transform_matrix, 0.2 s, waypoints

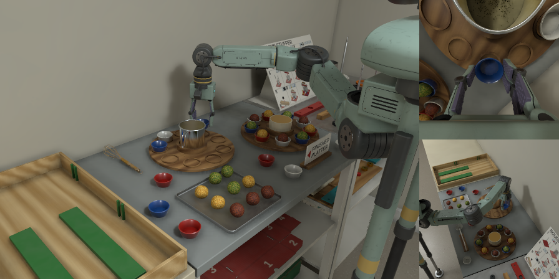R 813 16 888, 0 0 -100, 84 54 0, 54. Base. Camera -85 892 1445, 62 -64 -45, -71 -71 2
matrix: -0.536 0.844 -0.002 0.813 0.844 0.536 -0.001 0.016 0.000 -0.002 -1.000 0.888; gripper: 0.054
base: 0.000 0.000 0.000

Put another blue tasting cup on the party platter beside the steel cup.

matrix: -0.536 0.844 -0.003 0.813 0.844 0.536 0.000 0.016 0.002 -0.002 -1.000 0.888; gripper: 0.053
